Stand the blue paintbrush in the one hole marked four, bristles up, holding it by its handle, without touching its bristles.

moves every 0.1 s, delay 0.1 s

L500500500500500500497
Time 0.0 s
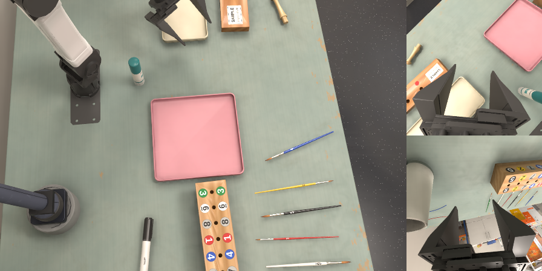C570 R520711215537587533466479592075 L501714386550578462424518437075

L504499493505506500500
L511498482512516499497
L519497469519527498500
L527496460523535497496
L532498453525538497500
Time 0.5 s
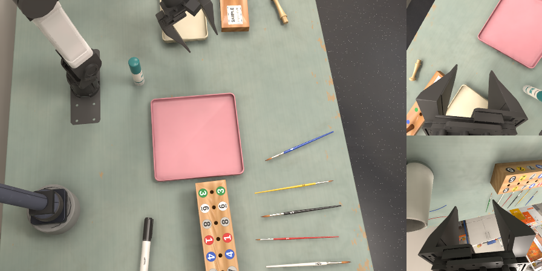C570 R520711215537587533466479592075 L505713378542583464412526460065

L535502450526539496497
L534506448525537496500
L536507447524536495497
L537507447524534495500
L536508450523531494497
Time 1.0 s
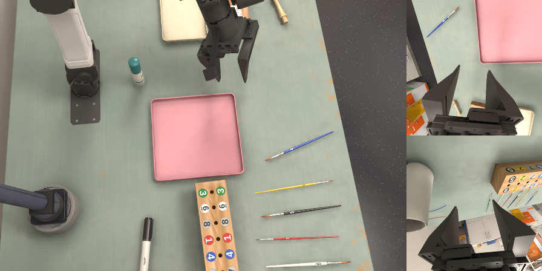C570 R520711215537587533466479592075 L521715355529593479411534529059

L535511451524529493500
L534515450524528493500
L535519449526527492500
L536521450527526491500
L534521455527523491500
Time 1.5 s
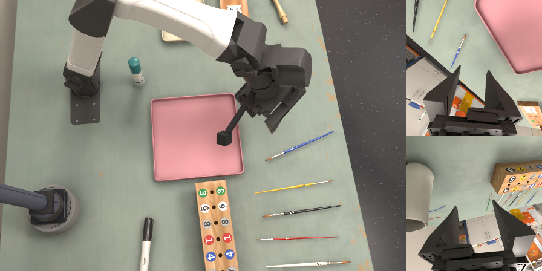C570 R520711215537587533466479592075 L538721333534594503438520576056

L530520465525519492500
L521515477518513494500
L511509488510507497500
hold
hold
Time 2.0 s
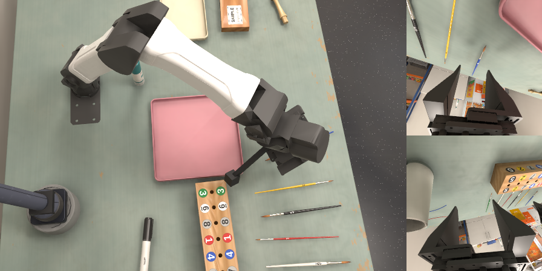C570 R520711215537587533466479592075 L548727321545587521459500591056

L502501501500500500485
L506503504
L510505508500500500482
L514508513501500501500
L516511515502501503500
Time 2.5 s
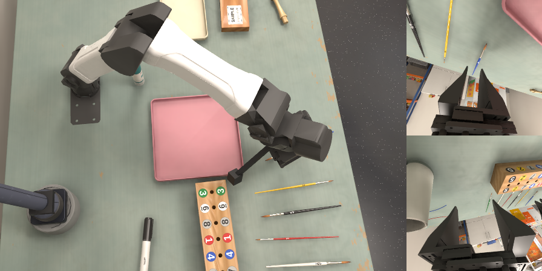C570 R520711215537587533466479592075 L550728323545587521459500591027

L516514513502501504500
L514516511502501504500
L510516509
L508515507
L506512505
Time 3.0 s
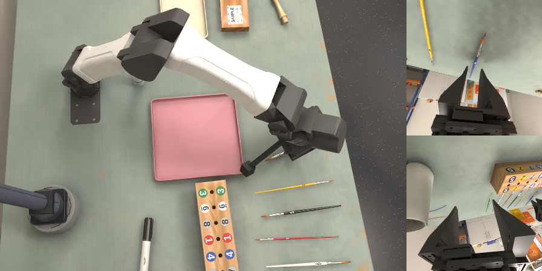C570 R520711215537587533466479592075 L556734328541588523460495591027

L505510503
L502508502
hold
L500505501
hold
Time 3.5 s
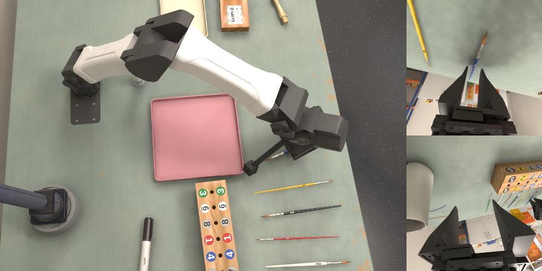C570 R520711215537587533466479592075 L558736329542588523460496591027

hold
L500503501500500501473
hold
hold
hold
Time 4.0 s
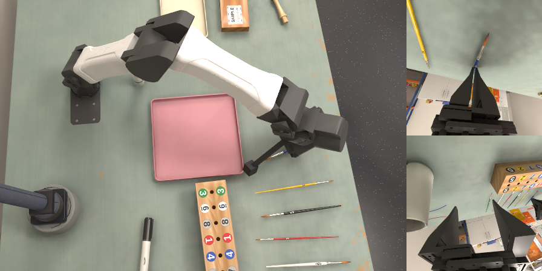C570 R520711215537587533466479592075 L558737329542588523460495591004

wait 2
L497490496496500499500
L494476489491499498500
L489462478483497498500
L484453467477496499500
L478452458473495502500
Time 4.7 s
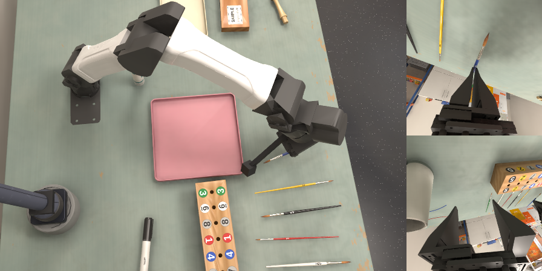C570 R520711215537587533466479592075 L555729324543590511458509590004

L472456454472495506500
L468462454472495509500
L467464455472495512500
L465463454472495515500
L464464455472495518500
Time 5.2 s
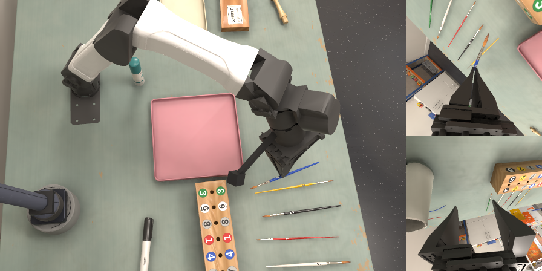C570 R520711215537587533466479592075 L541709301530590469445542572004

L465465456473495521500
L467465459474495523500
L468467462477495526500
L470470465479495528500
L474477468482496529500
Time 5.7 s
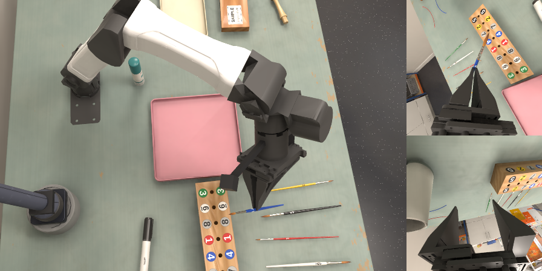C570 R520711215537587533466479592075 L527697284504579439426543551004

L478485472484496531500
L481493476487497533500
L484498479489497534500
L489505483493498529500
L494509487496498523500
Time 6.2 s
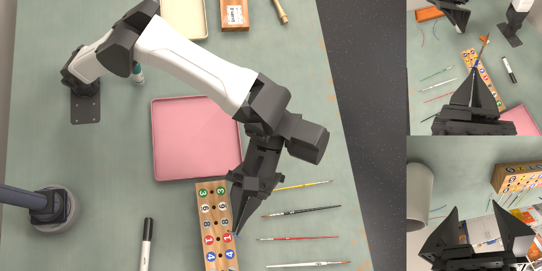C570 R520711215537587533466479592075 L518691272474557422409511539004

L497509493498499514500
hold
L499502498
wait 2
L497504496
L495506494500502502500
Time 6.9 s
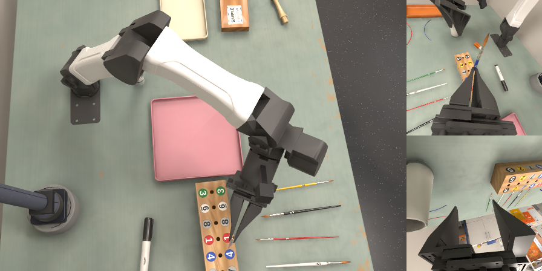C570 R520711215537587533466479592075 L517693270466551421408498538004

L492508492
L492508491501503502500
L493506492
L495504494
hold
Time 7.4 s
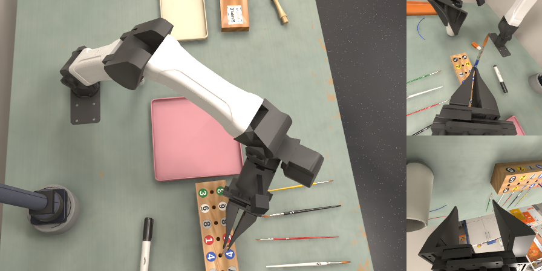C570 R520711215537587533466479592075 L514697267463551422409496541004

L498502498500501501500
hold
hold
L501501501500500500500
L503503503
L501507501
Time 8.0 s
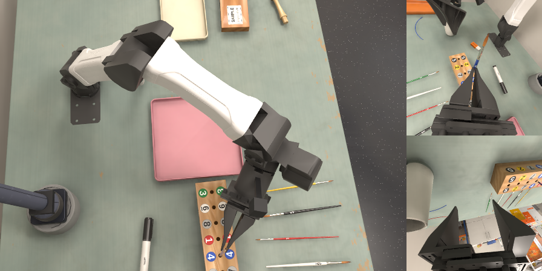C570 R520711215537587533466479592075 L514697267462551422409495541004

L501510501
L500514500500501500500
L499518500501502500500
L501522501502502499500
L501525501502502499500
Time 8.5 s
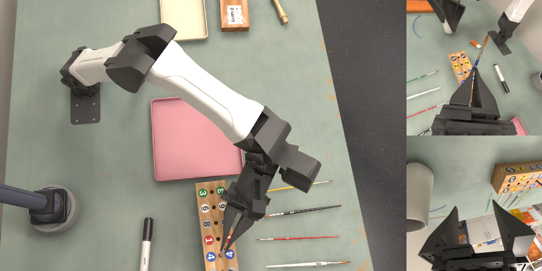C570 R520711215537587533466479592075 L513701266461551423410496543004

L501524501
L501522500501501500500
L500518500
L500514501500501500500
L500510501
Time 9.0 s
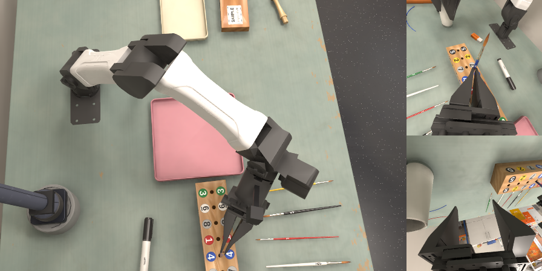C570 R520711215537587533466479592075 L514710266460553425411496545004

hold
hold
L500503500501500500510
L501502500501500500522
hold
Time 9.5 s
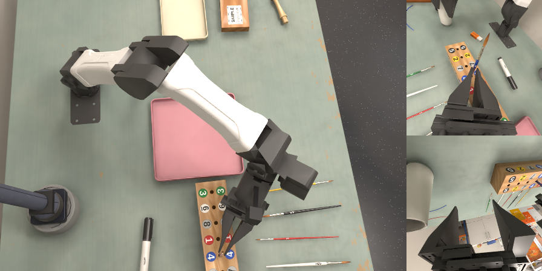C570 R520711215537587533466479592075 L513711266460552425411496545014

L500501500
L504497507500498500500
L509494515500496500514
L516490526500493500500
L520485533500491499520
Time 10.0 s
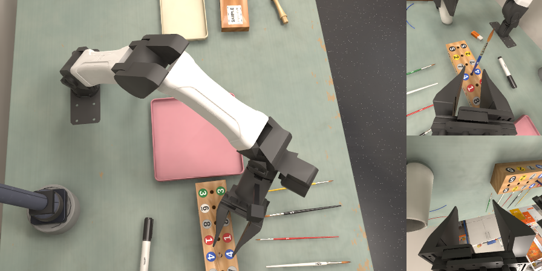C570 R520711215537587533466479592075 L515711269461552424410495543040

L520483534500490498500
L516484528500492498500
L509490517500495499500
L503496508
hold
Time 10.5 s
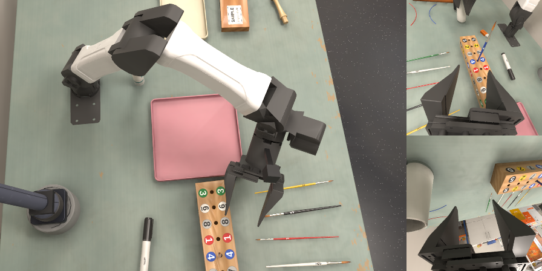C570 R520711215537587533466479592075 L523705282472553420405497531060

L500499501500500500500
L500498501
hold
hold
hold
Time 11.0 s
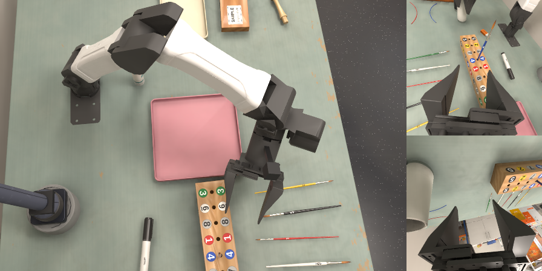C570 R520711215537587533466479592075 L523705282472553420405496531060

hold
hold
hold
hold
hold
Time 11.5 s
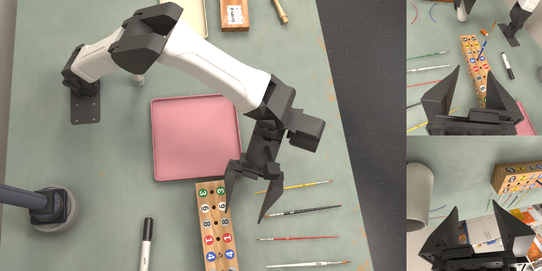C570 R520711215537587533466479592075 L523705282472553420405496531060

done
